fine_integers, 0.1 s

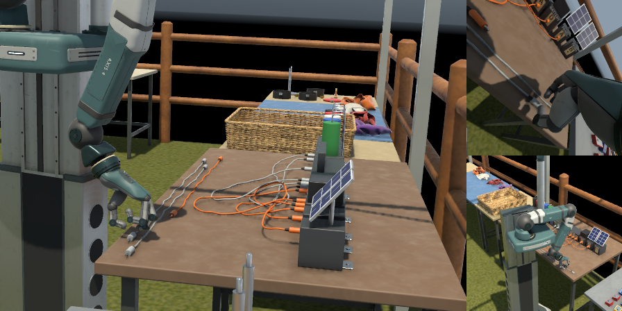R 65 330 18, 16 3 -99, -19 98 0, 11, tips 18 29 106, 17 65 108, 7 44 74. Base. Camera 1293 1047 498, -91 -36 -21, -38 93 4
6542,32980,1838,-2773,29612,164,1077,1752,2882,10630,1741,6541,10772,655,4376,7382,0,0,0

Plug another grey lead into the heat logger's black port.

6353,32865,1423,-2645,29698,216,1115,1803,2867,10649,1703,6516,10766,654,4384,7400,0,0,-4
